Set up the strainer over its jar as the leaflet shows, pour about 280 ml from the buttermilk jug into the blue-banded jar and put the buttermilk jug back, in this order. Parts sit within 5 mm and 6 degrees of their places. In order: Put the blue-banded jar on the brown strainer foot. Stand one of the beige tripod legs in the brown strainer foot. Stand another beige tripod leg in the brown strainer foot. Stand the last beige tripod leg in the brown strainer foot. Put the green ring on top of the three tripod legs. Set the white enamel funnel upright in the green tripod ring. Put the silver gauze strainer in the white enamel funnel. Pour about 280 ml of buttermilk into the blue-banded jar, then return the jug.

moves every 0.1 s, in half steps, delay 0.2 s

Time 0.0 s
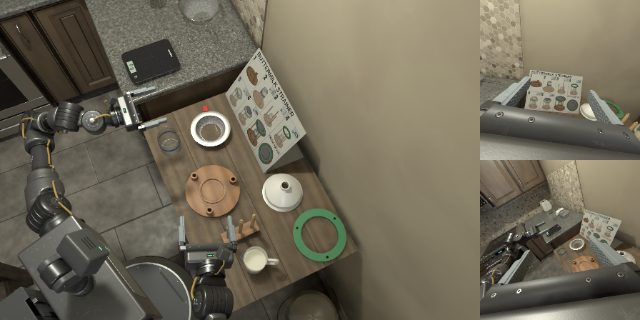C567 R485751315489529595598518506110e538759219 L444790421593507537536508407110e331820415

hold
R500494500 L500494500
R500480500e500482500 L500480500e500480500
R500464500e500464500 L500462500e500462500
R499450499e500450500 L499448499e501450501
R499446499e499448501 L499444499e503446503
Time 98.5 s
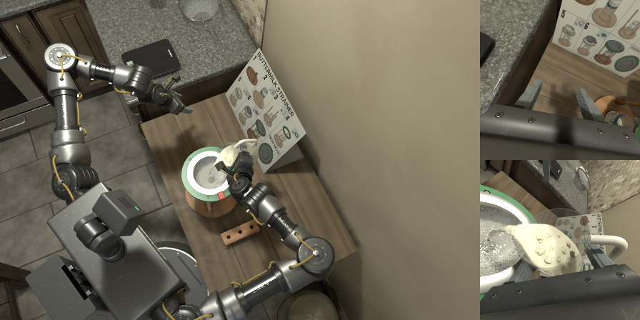C567 R506825394491552585538423552084e558772293 L457840451543585532559500420068e370762440

R500498500503500494500
R499498499503500494500
R500498497504500493500
R500498497503500494500
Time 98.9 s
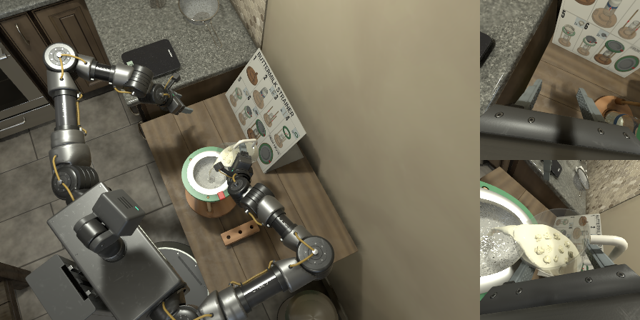C567 R506825394493551586536421550084e558773293 L457840451543585532559500420068e370762440

R499498499503500494500
R499498499503500494500
R499498499503500494500
R499498499503500494500
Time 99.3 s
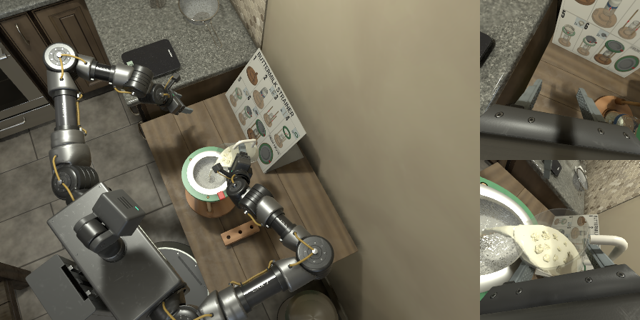C567 R506826394495550587532419549084e558773294 L457840451543585532559500420068e370762440

R499496499503500494500
R499498499503500494500
R500498497503500494500
R500498497504500493500
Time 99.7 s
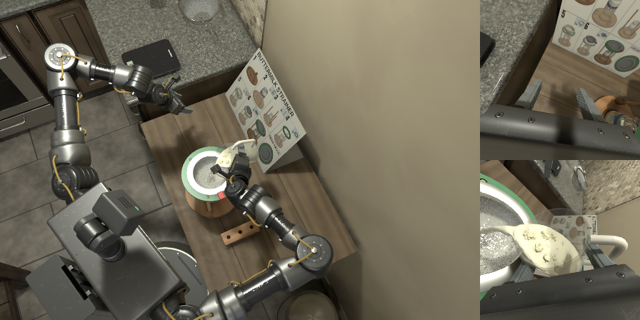C567 R506826394496549587530417548084e558773294 L457840451543585532559500420068e370762440

R499496499504500493500
R499498499503500494500
R499498499503500494500
R499498499503500494500
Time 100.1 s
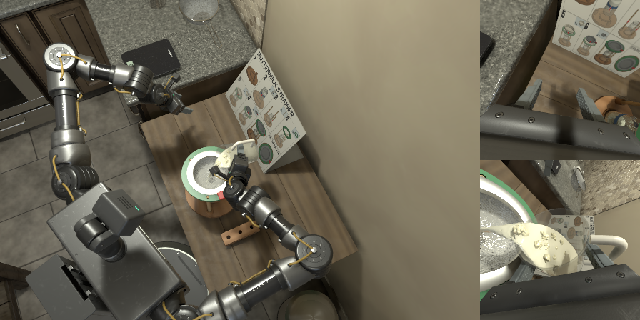C567 R506825394499547588526415546084e558774295 L457840451543585532559500420068e370762440

R499498499503500494500
R499498499503500494500
R499498499503500494500
R499498499503500494500
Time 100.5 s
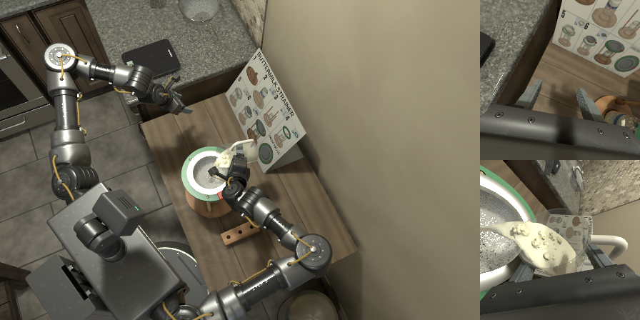C567 R506826394500545589522413544084e558775295 L457840451543585532559500420068e370762440

R499498499503500494500
R499498499503500494500
R499496499503500494500
R499496499503500494500
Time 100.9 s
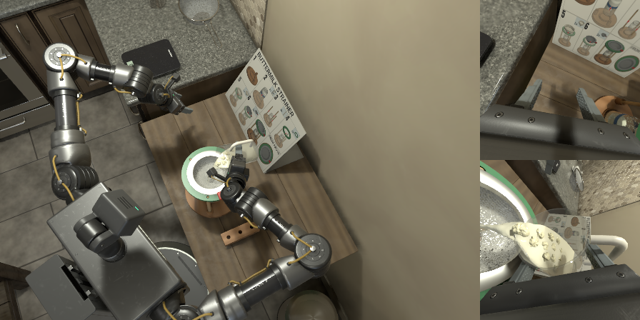C567 R506826394502544590519412543084e557776295 L457840451543585532559500420068e370762440

R499498499503500494500
R499498499503500494500
R499498499503500494500
R497498497503500494500
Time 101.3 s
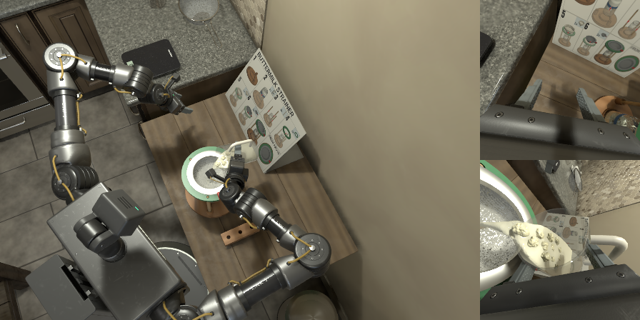C567 R506825394504542591516410541084e557776296 L457840451543585532559500420068e370762440

R497498497503500494500
R499496499503500494500
R499496499503500494500
R499498499503500494500
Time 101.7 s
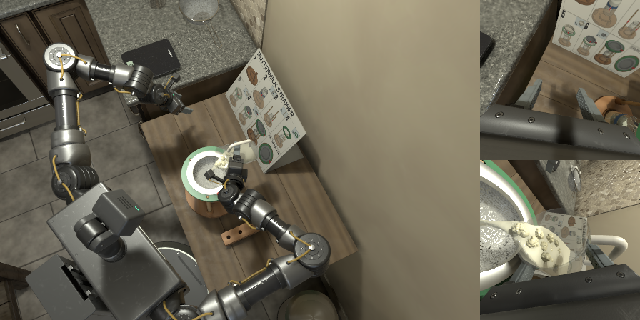C567 R505825394505541591513409540084e557777296 L457840451543585532559500420068e370762440

R499498499503500494500
R499498499503500494500
R497496497503500494500
R497496497503500494500
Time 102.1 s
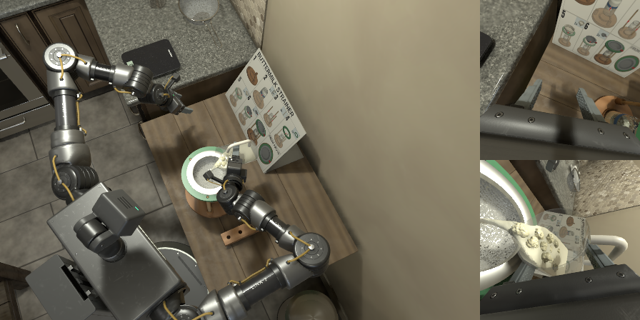C567 R505825394507539592509408538084e557778296 L457840451543585532559500420068e370762440

R499496499503500494500
R499498499503500494500
R499498499503500494500
hold
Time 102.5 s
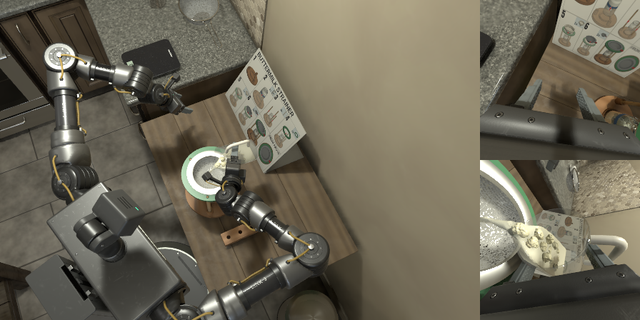C567 R505825393508537593506407537084e557779297 L457840451543585532559500420068e370762440

hold
hold
hold
hold
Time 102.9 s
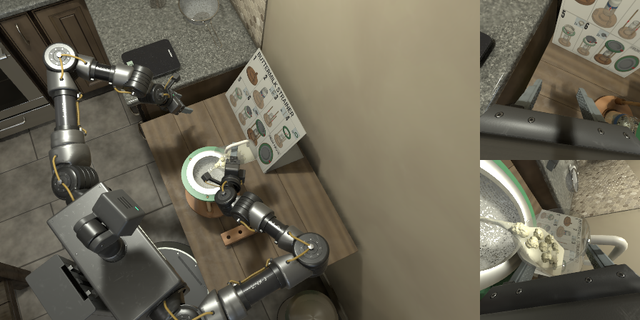C567 R505825393509536593505407536084e557780297 L457840451543585532559500420068e370762440

hold
hold
hold
hold
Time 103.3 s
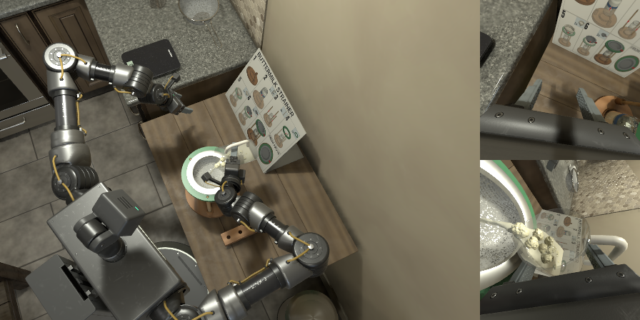C567 R505825393509536593505407536084e557780297 L457840451543585532559500420068e370762440

R500500500497500506500
R501500501495500513500
R506500503492500521500
R508498503488500528500
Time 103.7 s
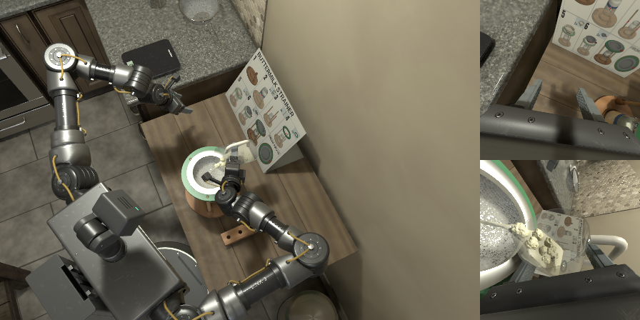C567 R505825393507538592508408538084e557779297 L457840451543585532559500420068e370762440

R507496502484500532500
R506494500482500534500e503466489
R503490500484500535500
R501486499484500535500
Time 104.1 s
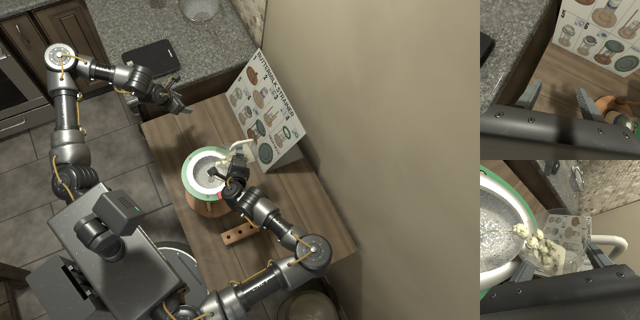C567 R506825394498548588527416547084e558773295 L457840451543585532559500420068e370762440

R501482499484500535500
R499476499484500535500
R496468498485500534500
R497462491487500532500e503474483
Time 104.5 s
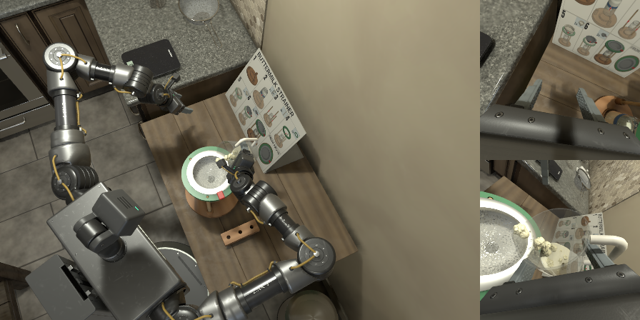C567 R506822394487555582544429555084e559770292 L457840451543585532559500420068e370762440

R504468458488500531500e518480449
R513480418488500531500
R521494392488506531500
R522502384488510531500
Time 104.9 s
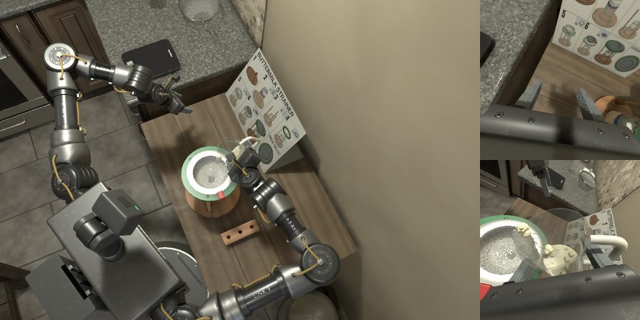C567 R507816387473559576560449561084e562766283 L457841452543585532559500420068e370762440

R522514387488514531500
R521522392488516531500
R519536396489516532500e511536384
R518546397489516532500
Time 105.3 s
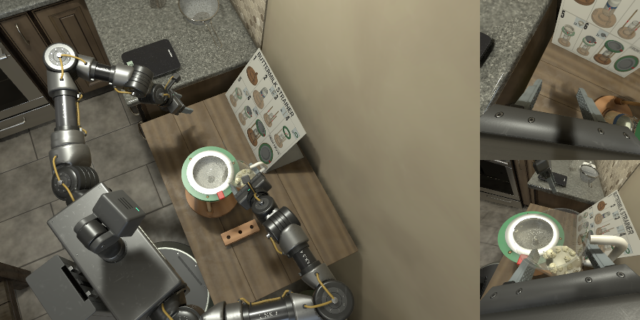C567 R511818364467558574575468559084e567771260 L457840451543585532559500420068e370762440

R519556401491516534500
R519562407492516532500
R519568413494516528500
R517574417495516521500
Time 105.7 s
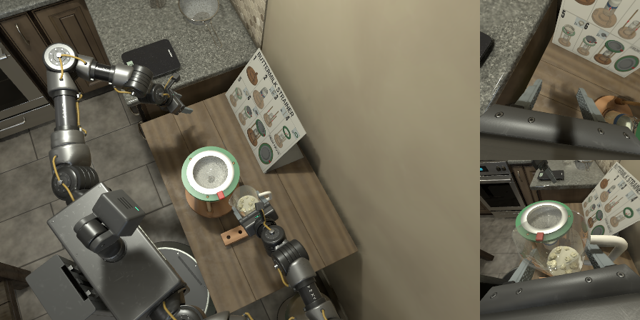C567 R515828345462555574586490551084e567781237 L457840451543585532559500420068e370762440

R517578423498518513500
R517582425498518504500
R517584428500516500500
R517588431500516500500e465528431
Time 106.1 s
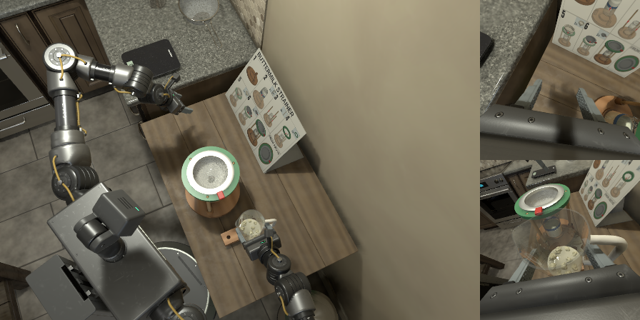C567 R518841331465553577591500542084e563789222 L457840451543585532559500420068e370762440

R518592435500516500500e466528441
R517592440500516500500e470526454
R514590448500516500500e477530473
R511582459500514500500
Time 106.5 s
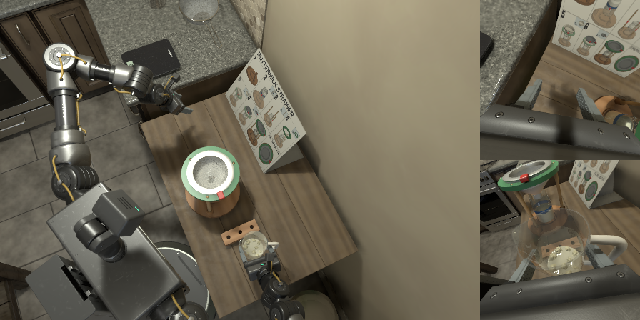C567 R522862316474553581595500530084e555797205 L457840451543585532559500420068e370762440

R508568476500510500500
R504550490500506500500
R500534497
R497524500
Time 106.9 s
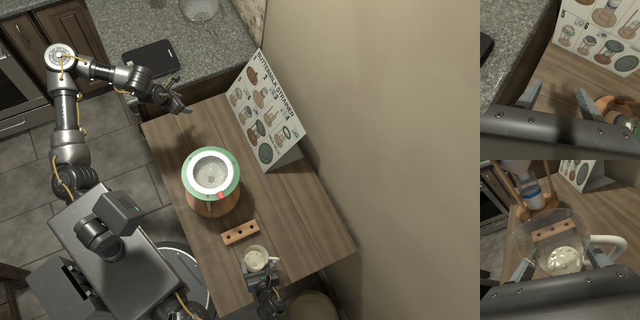C567 R524876311481552583597500523084e553803204 L457840451543585532559500420068e370762440

R499516501
R500512500
hold
hold
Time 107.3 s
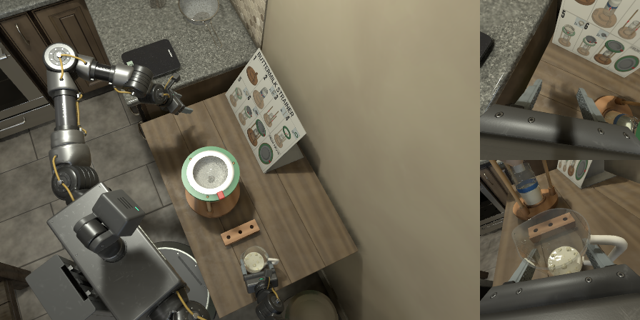C567 R524880311481553583597500523084e553805205 L457840451543585532559500420068e370762440

hold
hold
R500500500
hold
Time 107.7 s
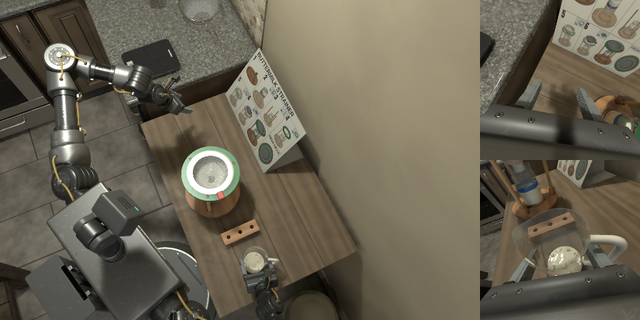C567 R524880311481552583597500523084e553805205 L457840451543585532559500420068e370762440

hold
hold
hold
hold
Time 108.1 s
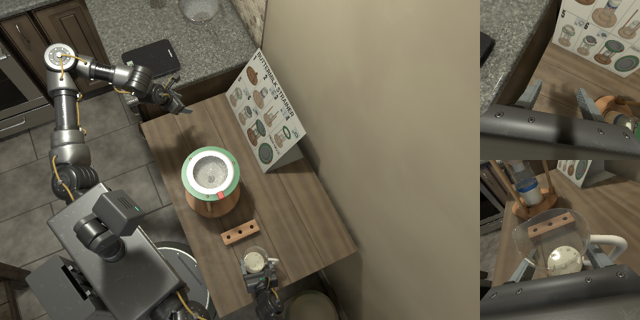C567 R524880311481553583597500523084e553805205 L457840451543585532559500420068e370762440

hold
hold
hold
R500500500500500500524
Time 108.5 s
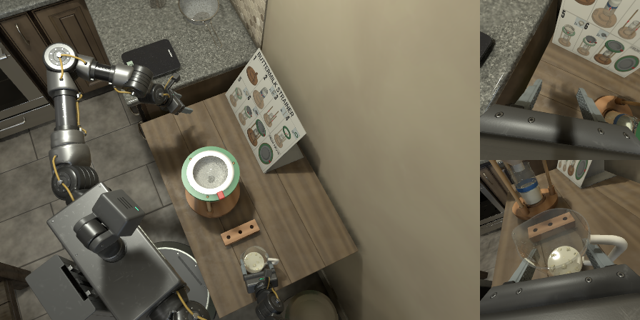C567 R524880311481553583597500523084e553805205 L457840451543585532559500420068e370762440

hold
hold
hold
hold
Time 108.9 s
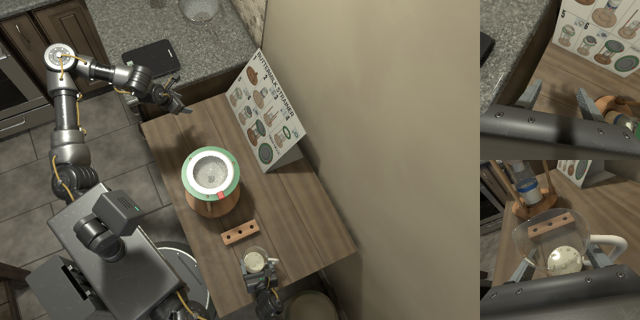C567 R524880311481553583597500523098e553805205 L457840451543585532559500420068e370762440

hold
R502498496
R505490482
R508480465
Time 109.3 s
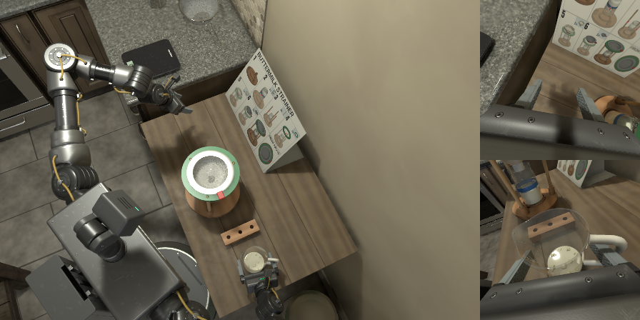C567 R524880311481553583597500523108e553805205 L457840451543585532559500420068e370762440

R512466444
R516454430
R517448423
R514444428
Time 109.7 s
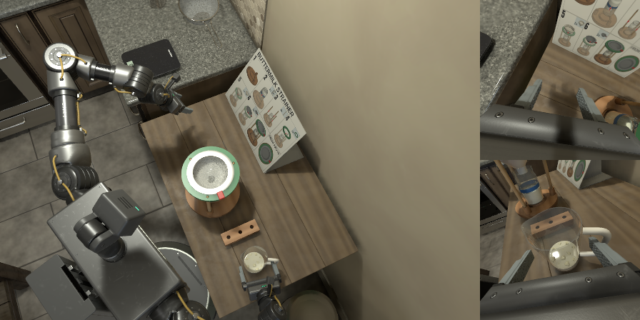C567 R526875303481553583597500522108e550800199 L457840451543585532559500420068e370762440

R511436448
R508432468
R503440483500500500500
R502458490
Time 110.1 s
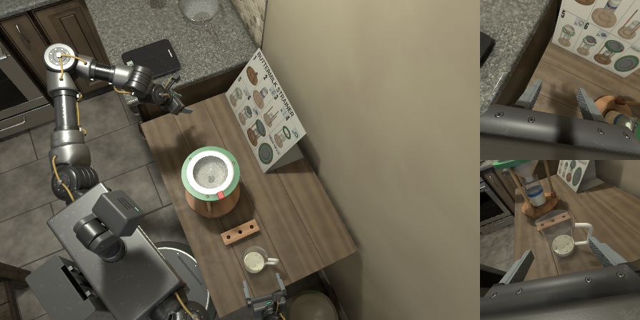C567 R529861289481553583597500522108e538785182 L457840451543585532559500420068e370762440

R502478496
hold
hold
R501516501
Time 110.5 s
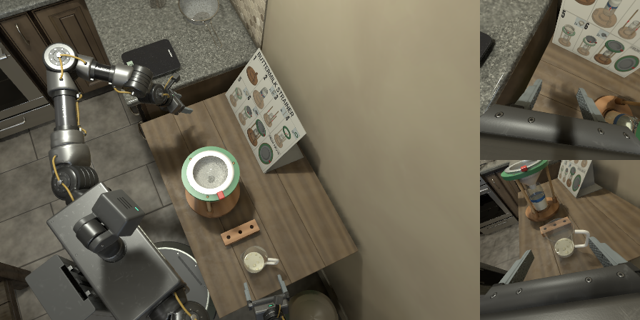C567 R529856288481553583597500522108e535782179 L457840451543585532559500420068e370762440

R501532504500498500496
R500548508500496500500
R500552514500496500500
R495546518500496500500
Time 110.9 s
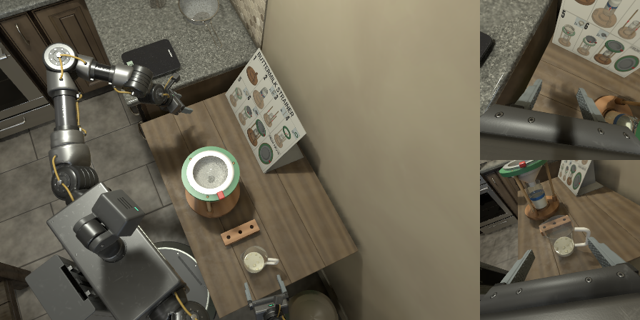C567 R530861289480553583597500524104e538785182 L457840451543585532559500420068e370762440

R494532520
R495516513
hold
hold
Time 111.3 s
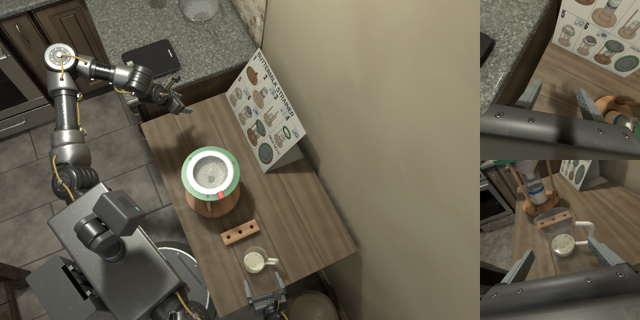C567 R529868292478553582597500525104e542789186 L457840451543585532559500420068e370762440

hold
hold
R497508514499500501500
R491518531499502501500
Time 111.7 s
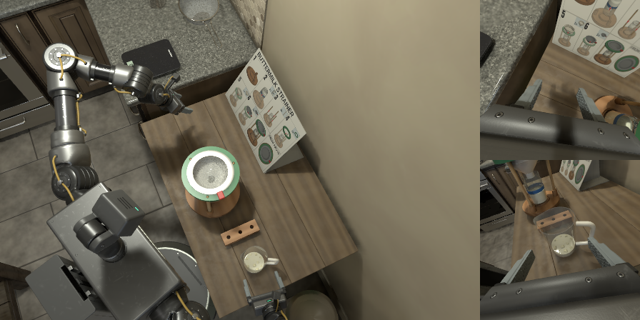C567 R529868292479553582597500525104e543790187 L457840451543585532559500420068e370762440

R486530549
R485536556500504500500
R485536556e536544560
R486532549
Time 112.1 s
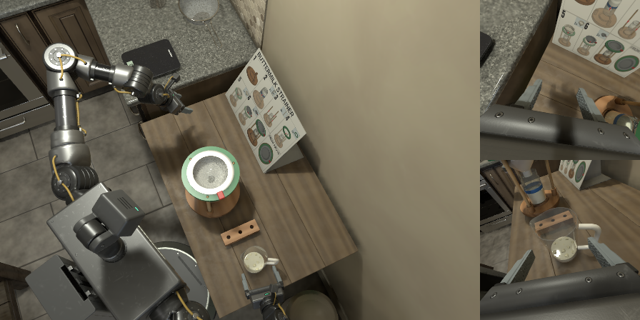C567 R526873301479553582597501524104e548797195 L457840451543585532559500420068e370762440

R492522538
R492518527
R495512518
R495510513
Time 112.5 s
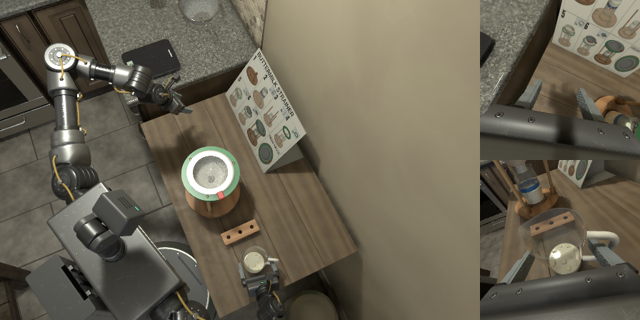C567 R524878308480553582597500523104e552802202 L457840451543585532559500420068e370762440

R498504507
R500502503
hold
R500500500500500500460
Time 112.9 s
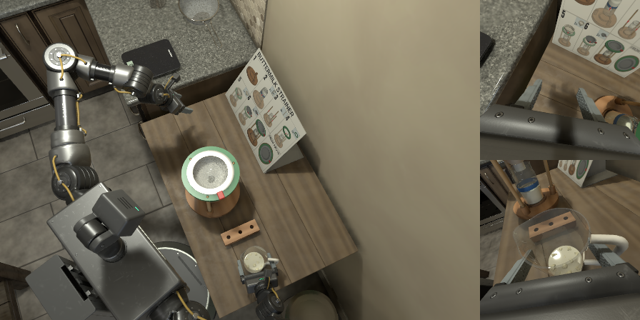C567 R524880311480553582597500523104e553805205 L457840451543585532559500420068e370762440

R500500500500500500460
R500500500500500500460
R500500500500500500460
R500500500500500500490
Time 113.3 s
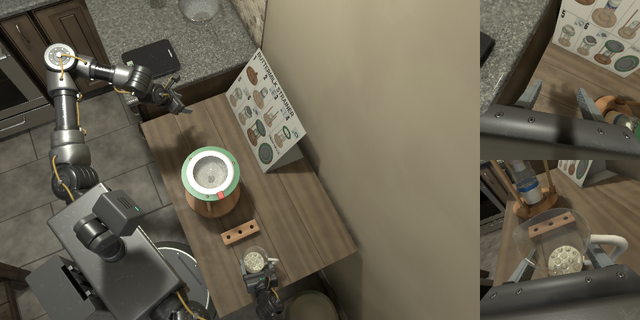C567 R524880311480553582597500523084e553805205 L457840451543585532559500420068e370762440

R500500500500500500490
R500500500500500500490
hold
hold
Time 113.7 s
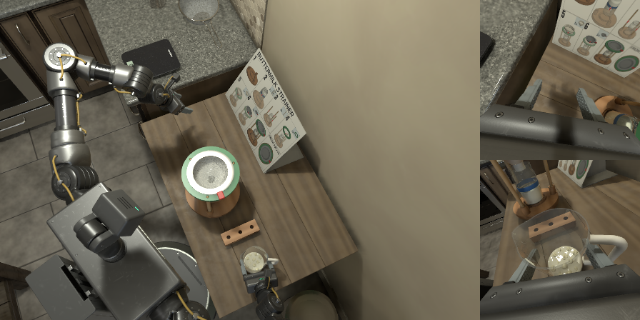C567 R524880311480553582597501523084e553805205 L457840451543585532559500420068e370762440

hold
hold
R500482500
R499464501499500499500
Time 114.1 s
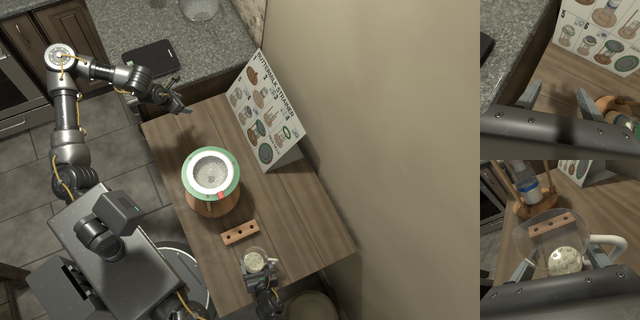C567 R524880311480553582597501523084e553805205 L457840451543585532559500420068e370762440

R498440513499496499500
R497424525500490500500
R495412547501486501500
R493412562500482500500
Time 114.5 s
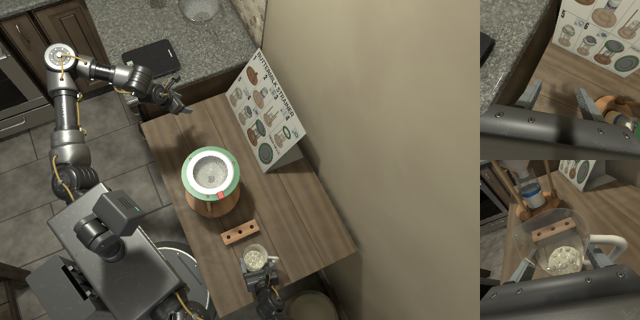C567 R524872312479554582597500525084e553802204 L457840451543585532559500420068e370762440

R490412576500482500500
R490416579500482500500e541466577
R488422580500482500500
R490426579501482499500
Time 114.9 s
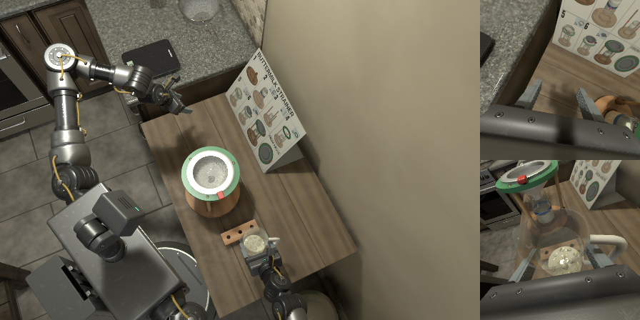C567 R522853327468554578593501537084e560795215 L457840451543585532559500420068e370762440

R490434573503484497500
R492446563502488493500
R495454558503490483500
R495460552505490473500
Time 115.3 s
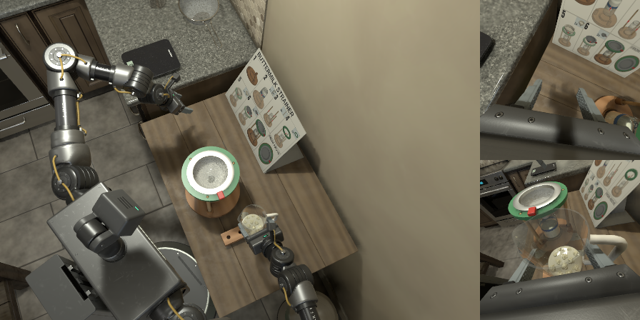C567 R520840341461554575588498547084e566788231 L457840451543585532559500420068e370762440

R493460554509490466500
R493460556509488463500
R492460561509488463500
R492462563511488465500e500454581
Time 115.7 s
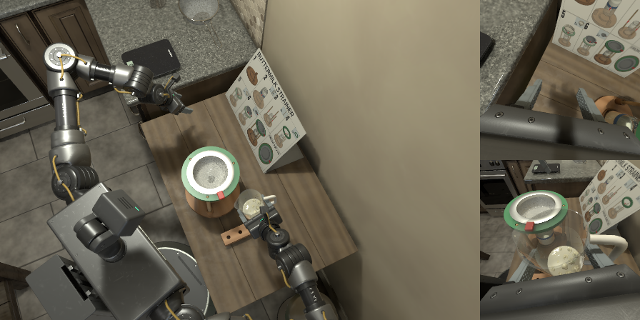C567 R519832352467558575582478553084e568782245 L457840451543585532559500420068e370762440

R489466563512490463500e497460578
R487468565512490463500e494466575
R485472565513488465500e488472580
R483478566513488465500e487478576
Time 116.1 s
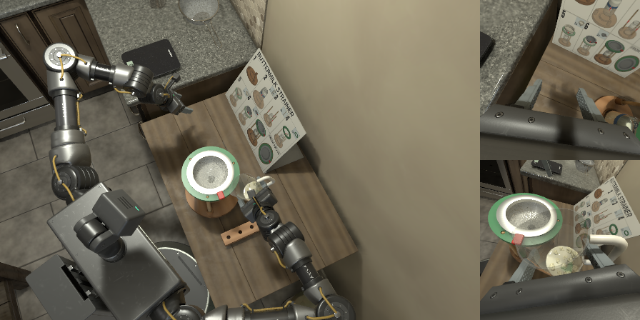C567 R516825365476559577569455556084e568774260 L457840451543585532559500420068e370762440

R479482567513490465500
R477488569515490464500
R473494567516490465500
R472500566515492466500
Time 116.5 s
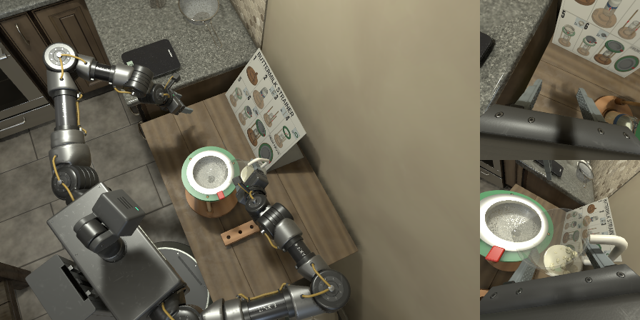C567 R513822379484557581551435556084e565771276 L457840451543585532559500420068e370762440

R473506559515496469500
R478508549513500473500
R484508535510500479500
R488504522506500486500
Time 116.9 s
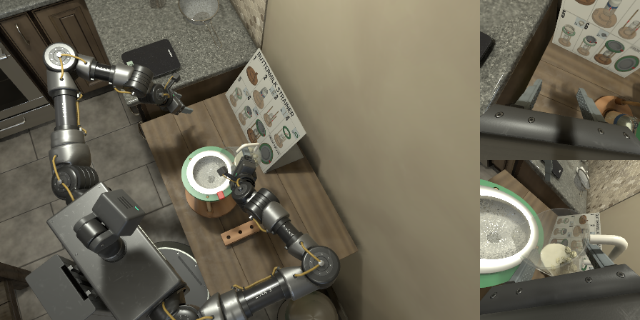C567 R507823391493551586533420550084e560773290 L457840451543585532559500420068e370762440

R493502510
hold
hold
hold
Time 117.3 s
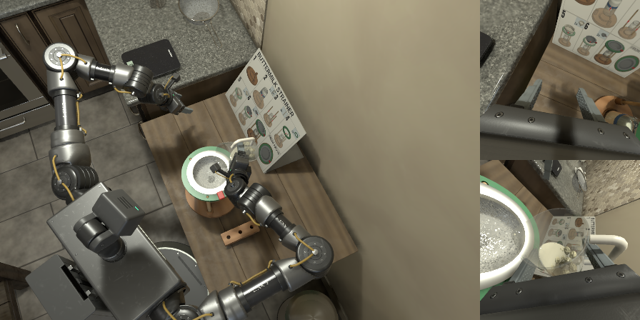C567 R506823394496549587528417548084e558774294 L457840451543585532559500420068e370762440

hold
R501498499501500499500
hold
R499498499
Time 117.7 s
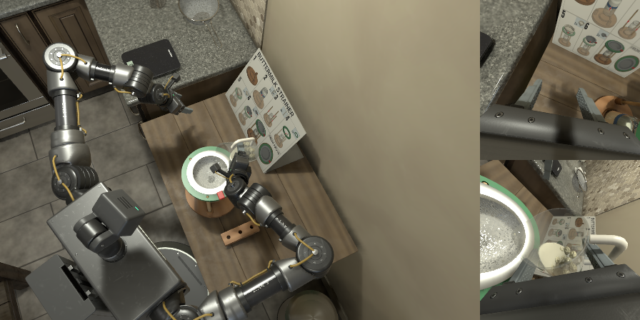C567 R506823394496549587528417548084e558775294 L457840451543585532559500420068e370762440

hold
hold
hold
hold
